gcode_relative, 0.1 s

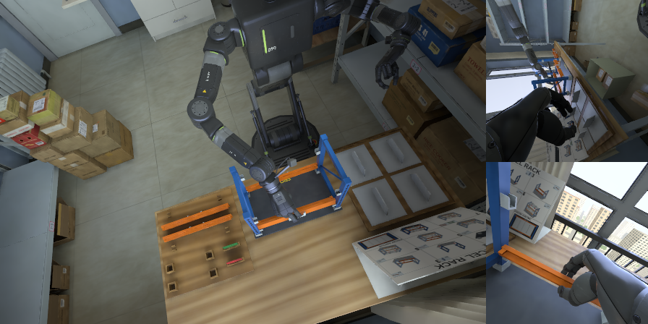R 683 -186 97, 19 25 -95, 98 1 20, 18, tips 16 30 125, 24 62 126, 6 62 126, -10 43 55, -22 42 50. L 339 360 173, 77 0 -64, -1 100 0, 24, tips 15 -27 124, 24 -67 125, 6 -66 125, -10 -40 66, -21 -39 60. Base. Camera 931 -272 1069, -47 -4 -88, 28 94 -19

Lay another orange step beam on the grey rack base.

T1 G91 G1 X1.5 Y1.0 Z-0.4 A0.1 B2.7 C0.0 S2.8
T2 G91 G1 X0.0 Y0.0 Z0.0 A0.0 B0.0 C0.0 S23.6
